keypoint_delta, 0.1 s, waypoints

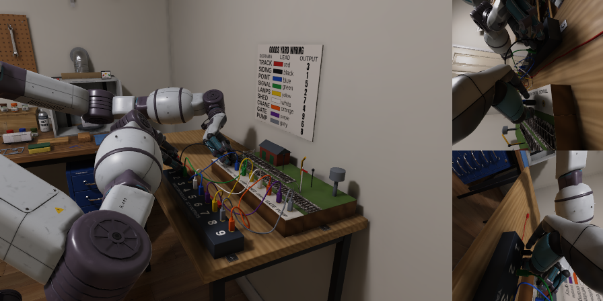R -156 382 938, 64 73 24, -28 -7 96, 13, tips 21 34 153, 23 82 155, 9 53 91. L 16 369 970, 59 69 -41, 49 10 87, 14, tips 21 -34 153, 23 -82 155, 9 -55 90. Base. Camera 445, 0 33 94, 100 -1 0

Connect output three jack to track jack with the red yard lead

R500500500501501496499500504t500499500i500501500m500500501 L500500500500501500500501500t500501500i500500500m500500502 B500500500
